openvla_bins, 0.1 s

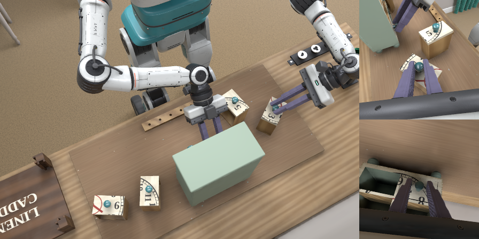R 120 94 1129, 27 89 37, 89 -38 25, 35. L 318 -40 1131, -72 44 54, -23 -88 41, 20. Base. Camera 1147, -1 -42 -91

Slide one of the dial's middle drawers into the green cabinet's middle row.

122 118 125 131 133 132 69 124 124 119 128 132 124 0 128 128 128
